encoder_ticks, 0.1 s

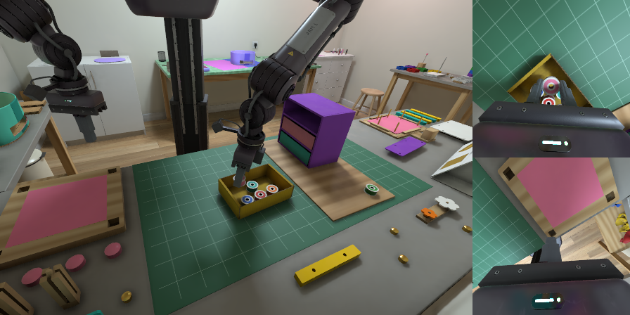R joints 44 51 -69 112 -84 -32 149, 357 -196 162, 0 0 -100, -10 -100 0, 0. L joints 59 47 -100 89 -52 -12 19, 403 206 63, -4 -14 -99, -95 31 -1, 33. Torso joints 915. Base. Camera 879 157 455, -83 6 -56, 4 100 5
2546,2629,1261,3318,1094,1687,3746,0,2719,2584,909,3062,1452,1907,2262,33,915,0,0,2048

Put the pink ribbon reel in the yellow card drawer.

2546,2629,1261,3318,1094,1687,3746,0,2694,2558,902,3015,1482,1910,2239,31,915,0,0,2048
